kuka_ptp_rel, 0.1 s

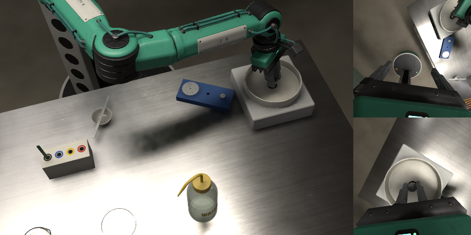R joints 91 34 -98 85 78 -75 -117, 721 -193 94, 26 -4 -96, -17 -99 0, 23. L joints 106 17 -81 99 -72 101 -96, 501 -9 317, 0 0 -100, 0 -100 0, 110. Torso joints 628. Camera 863 -991 1097, -28 48 -83, 91 42 -6

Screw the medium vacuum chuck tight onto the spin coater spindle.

R: PTP_REL {A1 -0.30, A2 -1.65, A3 0.36, A4 -1.81, A5 -0.26, A6 -3.52, A7 12.38}
R: GRIP(0.0)
L: PTP_REL {A1 -0.02, A2 0.01, A3 -0.01, A4 0.05, A5 -0.02, A6 -0.02, A7 0.04}
